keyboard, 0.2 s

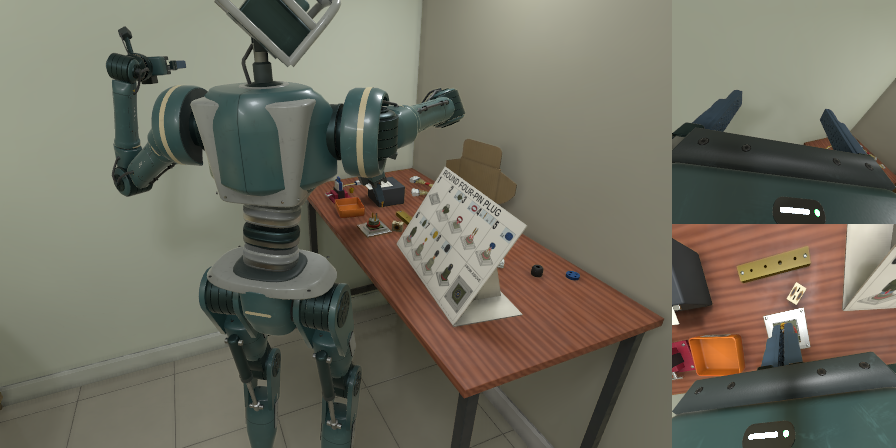R 134 552 1268, 31 94 12, 35 0 -93, 4. L -514 114 1280, 8 7 99, 100 -2 -8, 110. Base. Camera 674, -1 46 89, 100 3 0

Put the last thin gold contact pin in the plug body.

R> a27 f12 s8 x4
